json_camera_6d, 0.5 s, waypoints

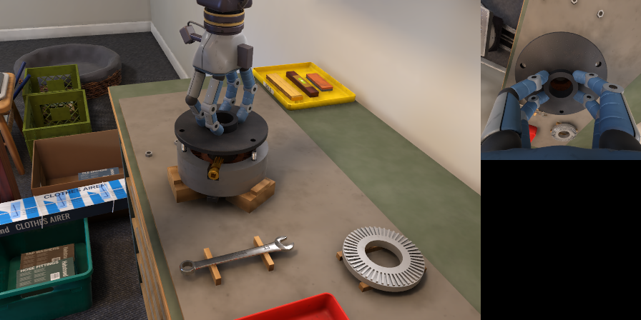R -32 -72 707, -5 83 56, 64 -41 65, 35, tips 19 -25 146, 18 26 146, -18 27 146, -18 -27 146. Base. Camera 483, 4 -83 -56
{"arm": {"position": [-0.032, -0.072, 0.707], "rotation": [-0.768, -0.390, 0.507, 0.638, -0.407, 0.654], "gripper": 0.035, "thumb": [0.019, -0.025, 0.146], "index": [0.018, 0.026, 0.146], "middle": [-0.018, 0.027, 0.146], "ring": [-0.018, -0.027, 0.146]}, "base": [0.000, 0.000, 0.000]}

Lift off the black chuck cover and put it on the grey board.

{"arm": {"position": [-0.124, -0.159, 0.836], "rotation": [-0.769, -0.390, 0.507, 0.638, -0.407, 0.654], "gripper": 0.020, "thumb": [0.018, -0.003, 0.138], "index": [0.018, -0.006, 0.132], "middle": [-0.018, -0.006, 0.132], "ring": [-0.018, 0.007, 0.133]}, "base": [0.000, 0.000, 0.000]}
